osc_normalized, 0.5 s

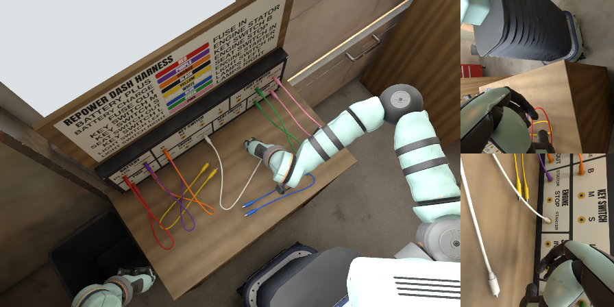R 534 -127 64, 28 -50 -82, 85 53 -3, 11, tips 15 23 91, 14 56 91, 5 36 62. L 445 344 144, 60 3 -80, 52 74 42, 10, tips 14 -23 90, 14 -56 91, 5 -36 63. Base. Camera 302 155 1075, 25 -18 -95, -59 -81 0

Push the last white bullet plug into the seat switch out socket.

[-0.066, -0.085, -0.194, -0.010, -0.067, -0.172, 0.74, 0.000, 0.000, 0.000, 0.000, 0.000, 0.000, 0.000, 0.000, 0.000, 0.000, 0.000, 0.000, 0.000, 0.000, 0.000, 0.74, 0.000, 0.000, 0.000, 0.000, 0.000, 0.000, 0.000, 0.000, 0.000, 0.000, 0.000, 0.000]
